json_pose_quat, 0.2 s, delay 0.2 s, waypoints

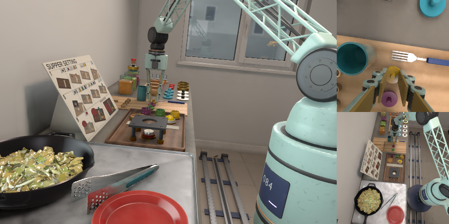R 392 -818 43, 0 1 -100, -97 24 1, 28. Base. Camera 596 599 385, -20 -94 -28, -98 18 9
{"arm": {"position": [0.392, -0.818, 0.043], "rotation": [0.001, -0.618, 0.786, 0.004], "gripper": 0.028}, "base": [0.000, 0.000, 0.000]}

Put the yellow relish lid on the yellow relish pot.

{"arm": {"position": [0.393, -0.818, 0.043], "rotation": [0.001, -0.616, 0.788, 0.002]}}
